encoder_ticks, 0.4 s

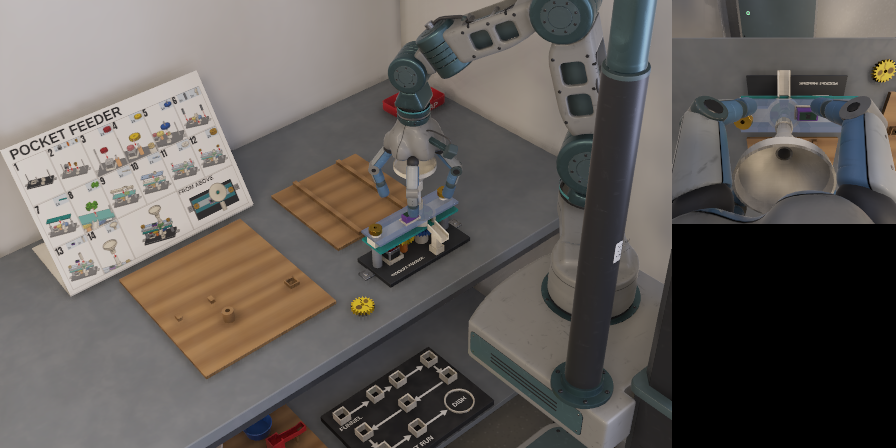R joints 48 -77 7 120 0 53 -15, 451 32 125, 0 0 -100, 71 70 0, 99, tips 0 -59 157, 59 0 158, 0 59 158, -59 0 158. Torso joints 564. Base. Camera -590 934 1148, 65 -44 -62, -61 -79 -8
2593,1174,2133,3410,2047,2648,1873,99,0,-59,157,59,0,158,0,59,158,-59,0,158,564,0,0,2048

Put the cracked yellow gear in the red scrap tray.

2584,1184,2086,3377,2047,2729,1871,100,0,-59,157,59,0,158,0,60,158,-59,0,157,564,0,0,2048
